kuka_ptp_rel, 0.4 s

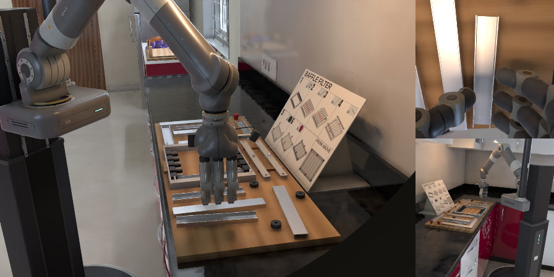R joints 0 41 -5 92 -11 55 34, 658 -38 101, 0 0 -100, 58 -82 0, 20, tips 0 -23 176, 30 21 178, 0 21 178, -30 21 178. Torso joints 815. Base. Camera 1110 -828 586, -48 80 -36, 86 50 -3

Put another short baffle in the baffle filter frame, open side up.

PTP_REL {A1 0.30, A2 0.86, A3 0.02, A4 -0.47, A5 0.22, A6 -0.43, A7 -0.20}
GRIP(20.3)
